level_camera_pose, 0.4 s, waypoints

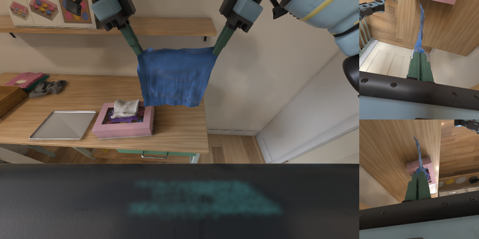R 114 159 396, -36 93 1, -1 0 -100, 2. L -129 158 397, 32 95 0, 0 0 100, 2. Base. Head 0 52. Camera 572, 0 79 62, 100 0 0
R529540349464593501499500400002 L468540349532595500500500600002 B500500500 E500500

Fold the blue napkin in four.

R529540349465594501499500400000 L467540349532595500500500600000 B500489500
